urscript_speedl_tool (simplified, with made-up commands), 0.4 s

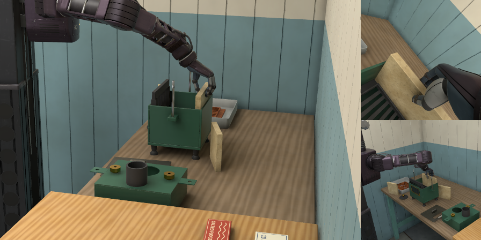R 90 479 1825, 2 100 -2, 100 -2 0, 13, tips 12 26 104, 17 53 105, 3 50 105, -11 48 102, -24 49 92. Base. Camera 683, 1 30 95, 100 -3 0

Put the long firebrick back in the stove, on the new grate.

speedl(in_tool([0.000, 0.000, 0.000, 0.00, 0.00, 0.00]), a=5)
rq_move(174)
set_thumb([0.005, -0.062, 0.017])
set_index([-0.004, 0.049, 0.010])
set_middle([-0.001, 0.032, 0.005])
set_ring([-0.001, 0.032, 0.004])
set_little([0.000, 0.023, 0.000])
set_base([0.000, 0.000, 0.000])
